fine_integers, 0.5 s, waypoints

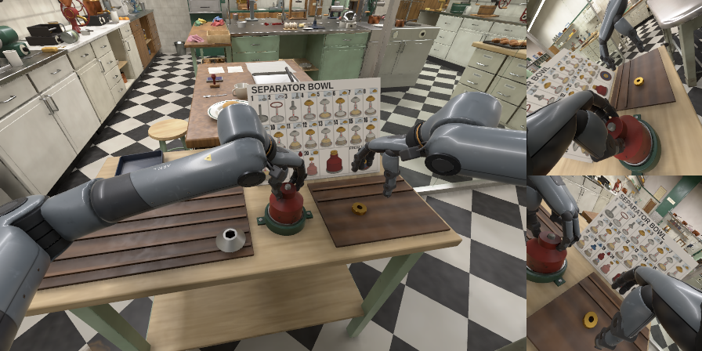R 576 -231 135, 1 0 -100, 91 42 1, 82, tips 17 -3 124, 28 95 125, 6 96 125, -17 96 121. L 546 -25 110, 1 -2 -100, -70 71 -2, 34, tips 16 -26 123, 26 -77 124, 6 -76 124, -13 -40 64. Base. Head 3 40. Camera 135 5 494, 77 4 -64, 6 -100 0
57563,-23065,13471,16925,26330,122,8226,1669,-309,12382,2798,9509,12502,560,9626,12483,-1701,9614,12083,54607,-2522,10977,-11884,29029,-296,3379,1609,-2636,12295,2628,-7687,12441,560,-7644,12411,-1318,-4028,6354,0,0,0,581,6926

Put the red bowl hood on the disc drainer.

57563,-23071,13468,16925,26330,123,8210,1685,-299,12385,2768,9534,12497,560,9648,12483,-1668,9640,12080,54629,-2518,11668,-11898,29030,-269,1909,2165,-6359,10638,2427,-5582,11937,560,-5540,11712,-1323,-4083,5819,2,4,-2,558,6929
